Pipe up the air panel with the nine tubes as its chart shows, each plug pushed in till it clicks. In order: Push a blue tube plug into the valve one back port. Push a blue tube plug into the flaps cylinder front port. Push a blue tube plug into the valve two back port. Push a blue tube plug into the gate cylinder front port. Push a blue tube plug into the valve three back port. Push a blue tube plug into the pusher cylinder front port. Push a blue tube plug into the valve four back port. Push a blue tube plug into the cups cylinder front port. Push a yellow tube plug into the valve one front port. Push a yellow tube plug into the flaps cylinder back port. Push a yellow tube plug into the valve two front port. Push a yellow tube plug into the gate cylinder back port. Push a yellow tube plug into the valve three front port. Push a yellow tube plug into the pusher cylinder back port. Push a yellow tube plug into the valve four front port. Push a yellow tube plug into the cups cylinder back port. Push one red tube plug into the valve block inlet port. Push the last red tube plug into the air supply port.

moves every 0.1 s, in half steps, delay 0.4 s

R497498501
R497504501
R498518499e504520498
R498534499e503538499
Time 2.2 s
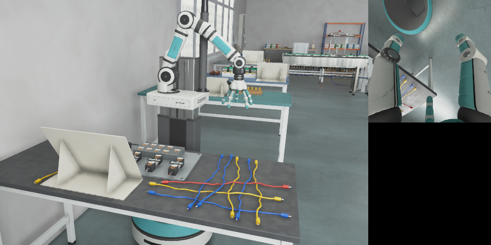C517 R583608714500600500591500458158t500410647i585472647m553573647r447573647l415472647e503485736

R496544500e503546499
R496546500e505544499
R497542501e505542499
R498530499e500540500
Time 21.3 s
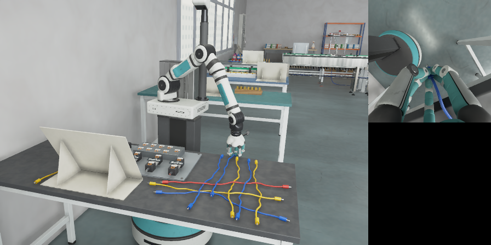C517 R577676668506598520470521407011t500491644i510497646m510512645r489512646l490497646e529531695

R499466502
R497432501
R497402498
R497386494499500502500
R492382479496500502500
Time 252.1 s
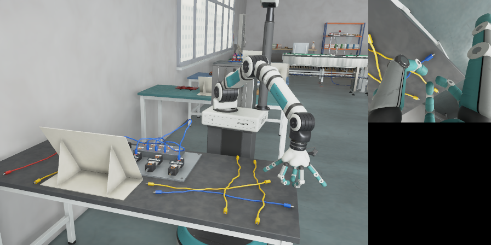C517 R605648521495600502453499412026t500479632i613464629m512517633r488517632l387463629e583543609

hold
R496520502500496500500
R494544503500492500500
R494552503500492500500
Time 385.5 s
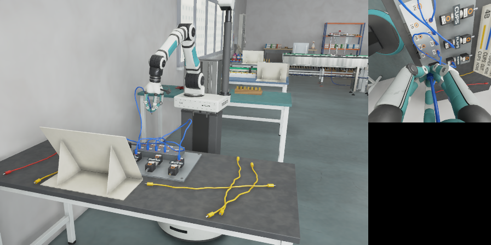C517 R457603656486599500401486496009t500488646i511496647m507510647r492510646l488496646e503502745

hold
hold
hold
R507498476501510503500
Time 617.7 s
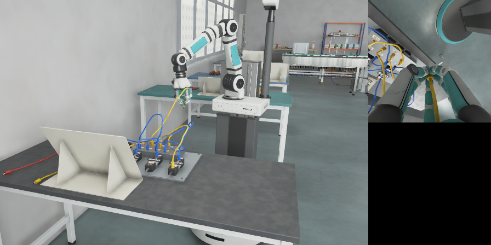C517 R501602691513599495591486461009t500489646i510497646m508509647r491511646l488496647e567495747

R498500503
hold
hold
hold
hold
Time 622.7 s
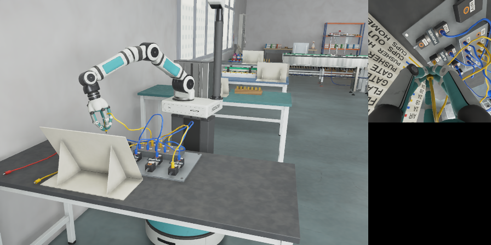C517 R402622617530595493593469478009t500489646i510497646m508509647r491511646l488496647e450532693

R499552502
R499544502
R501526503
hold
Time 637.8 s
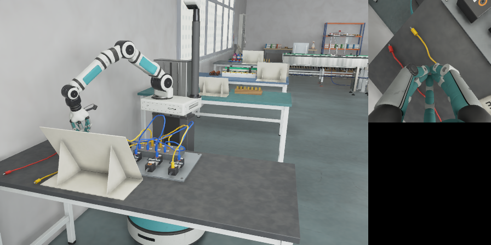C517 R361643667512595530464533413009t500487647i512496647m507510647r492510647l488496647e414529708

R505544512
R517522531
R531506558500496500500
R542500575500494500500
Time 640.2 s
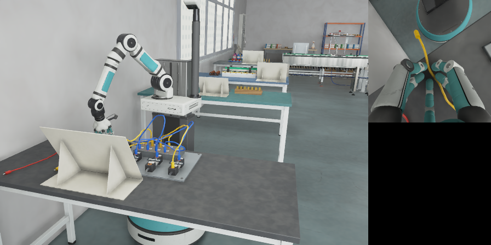C517 R380662703510595531471532410033t500476647i521493647m513519646r485521647l479493647e417518719

R537506572488502505500
R530520557492502502500
R518530541
R508522521500500500500
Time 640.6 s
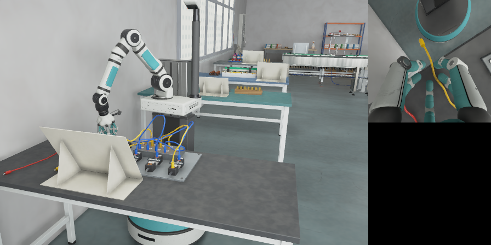C517 R386658715508597524469526409041t500472647i527491647m517523646r483523647l473491647e423509730

hold
hold
hold
hold
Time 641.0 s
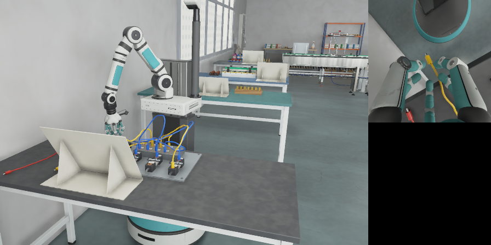C517 R391662725507598519467520408041t500472647i527491647m517523646r483523647l473491647e422508734

hold
hold
hold
R503518506
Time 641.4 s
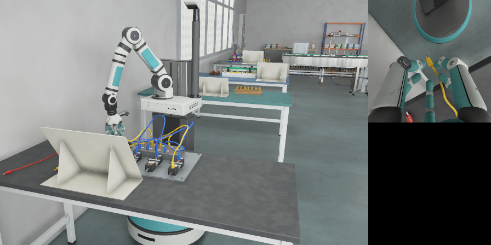C517 R391663726507598519467520408041t500472647i527491647m517523646r483523647l473491647e422508733

R506536510
R506540510
R504536509
R504534509
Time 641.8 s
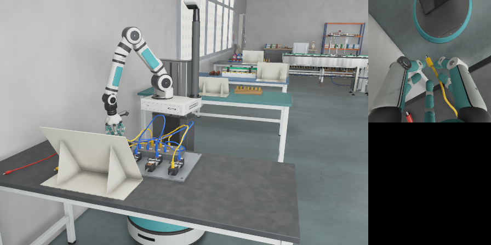C517 R391664726507598519467520408041t500472647i527491647m517523646r483523647l473491647e420509733

R505530507
R502518504
hold
hold
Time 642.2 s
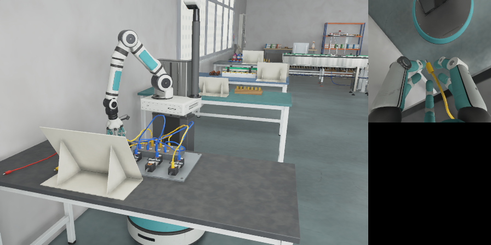C517 R392672728507598519467521408041t500472647i527491647m517523646r483523647l473491647e414515730

hold
R501500503
R498502503
hold
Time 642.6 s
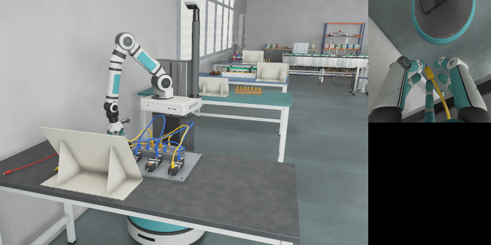C517 R392676728507598519467520408041t500472647i527491647m517523646r483523647l473491647e412516729

hold
R502500501
hold
hold
hold
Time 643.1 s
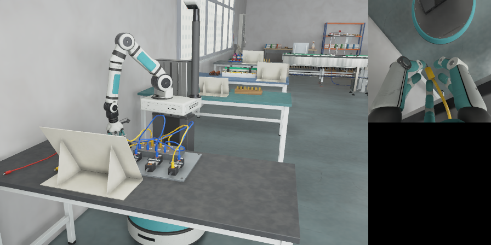C517 R392676729507598519467520408041t500472647i527491647m517523646r483523647l473491647e412517729

Rt500504500i496501500m498498500r502497500l504501500
Rt500505500i495502500m497496500r503496500l505502500
Rt500505500i495502500r503496500l505502500
Rt500505500i494502500m497496500r503496500l505502500
Rt500505500i494502500m497496500r503496500l505502500
Rt500505500i494502500m497496500r503496500l505502500
Rt500505500i494502500m497496500r504496500l506502500
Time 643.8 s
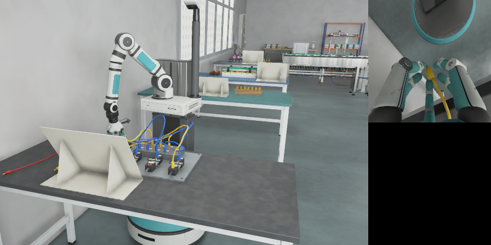C517 R392676729507598519467520408033t500476647i523492647m515520647r485520647l477492647e411517729

Rt500505500i494502500m497496500r504495500l506502500
Rt500505500i494502500m497496500r504495500l506502500
Rt500502499i493502499m499499499r501499499l506502499
Rt500500499i498501498m500500499l506502499
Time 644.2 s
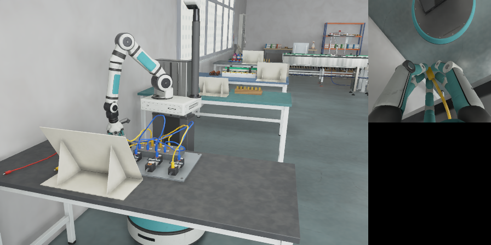C517 R392676729507598519467520408022t500482647i517495647m512516647r489516647l483495647e411517729

Rt500506497i491503495m494493496r506492495l508502496
Rt500515492i478507485m486482487r515480486l521506486
Rt500523486i467510475m480473477r521472476l531509475
Rt500523484i465511470m479472474r522472473l533511471
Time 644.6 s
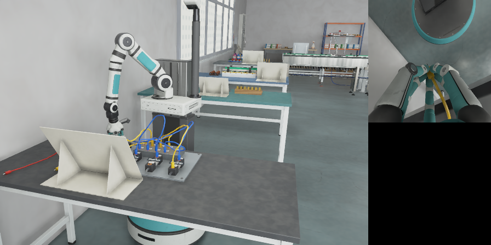C517 R392676729507598519467520408018t500485646i513496648m511514647r489514648l487496648e411517729

Rm479474475
Ri466511471r521473474
hold
hold
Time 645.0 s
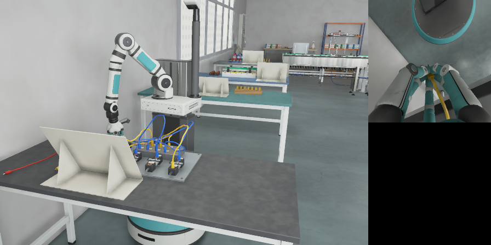C517 R392676729507598519467521408010t500489645i511496647m509511646r491511646l490496647e411517729

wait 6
Rr522474474l531512472
hold
hold
R504470509
R507440520
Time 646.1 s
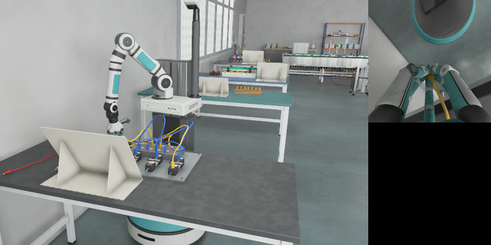C517 R392676729507598519467521408010t500489645i511496647m509511646r491511646l490496646e411517729

R509412528
R509392533500498500500
R498378527497494498500
R486372520495490497500
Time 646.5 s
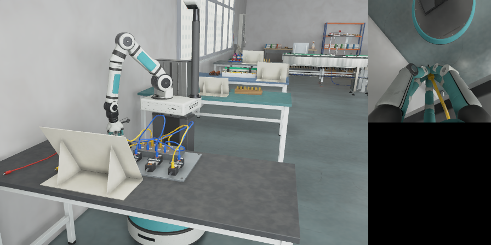C517 R392674729507598520467521408010t500489645i511496647m509511646r491511646l490497646e413515730

R485370517491482495500
R492368518487476495500i465510470r522474474l531511473
R503368523484472495500
R513370526483470497500
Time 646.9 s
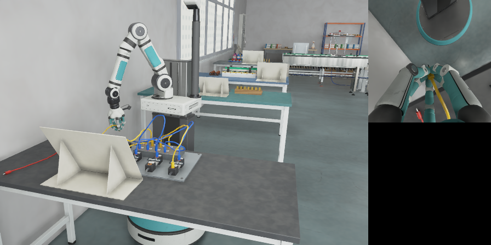C517 R393648736506598517470518406010t500489645i511496647m509511646r491511646l490497646e439498747

R495368520483468497500
R466360510483466497500
R447356508482466499500
R440356511481466501500
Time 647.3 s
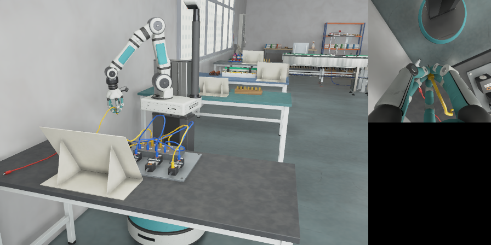C517 R392619740506599508489509401010t500489645i511496647m509511646r491511646l490496646e468493759

R436360514483468506500
R432368514484470516500
R439394513488476521500
R452422511492484518500
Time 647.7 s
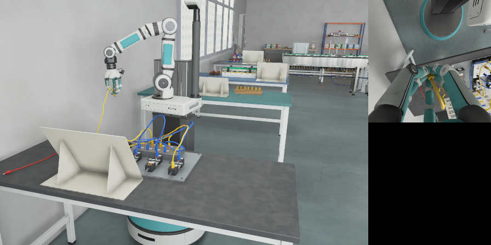C517 R387593742506600498510497401010t500489645i511496647m509511646r491511646l490496646e477494760

R471454506496490511500
hold
R497498501499500502500
hold
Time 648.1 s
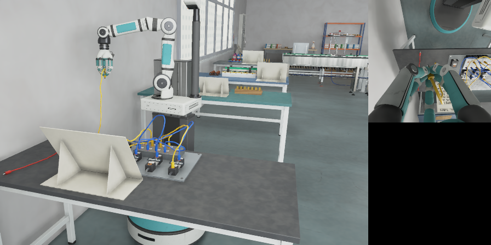C517 R372563745496599486534488407010t500489645i511496647m509511646r491511646l490496646e476494758

hold
hold
R498500499m478474475r523475474l530511474
hold
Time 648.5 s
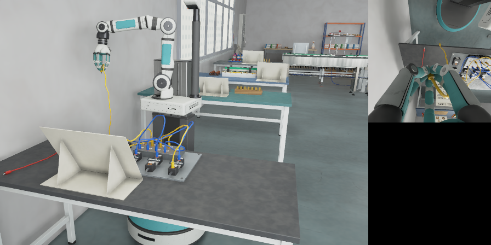C517 R370560745493598484537488408010t500489645i511496647m509511646r491511646l490496646e476494758

R498500499
hold
hold
hold
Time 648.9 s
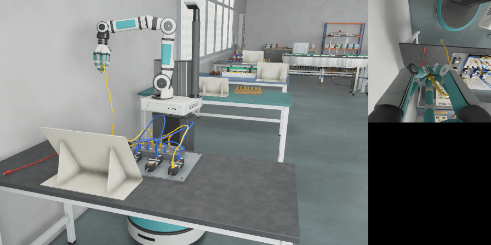C517 R369560745492598484537488408010t500489645i511496647m509511646r491511646l490497646e475494758

hold
hold
hold
hold
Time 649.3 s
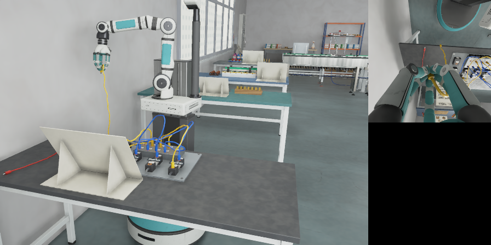C517 R369560745492598484537488408010t500489645i511496647m509511646r491511646l490497646e475494758

hold
hold
hold
hold
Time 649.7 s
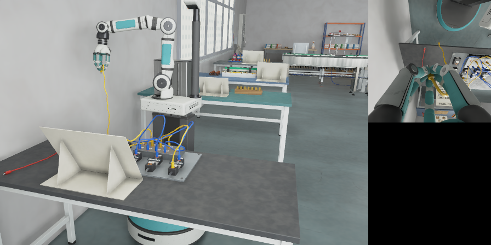C517 R369560745492598484537488408010t500489645i511496647m509511646r491511646l490497646e475494758

hold
hold
hold
hold
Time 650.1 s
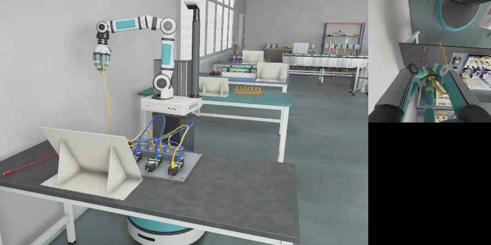C517 R369560745492598484537488408010t500489645i511496647m509511646r491511646l490497646e475494758

hold
Ri464510469m477475474l530511475
hold
hold
